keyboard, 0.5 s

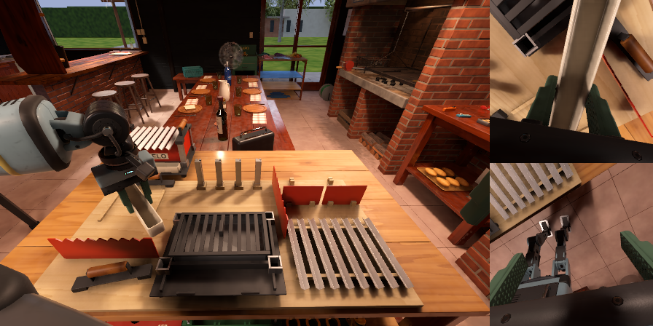R 338 191 153, 0 100 0, 96 0 -29, 110. L -257 360 353, -1 100 0, -74 -1 -68, 33. Base. Head 17 34. Camera 525, 0 57 82, 100 0 0

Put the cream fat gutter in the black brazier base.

L> d57 f4 s41 e42 x33
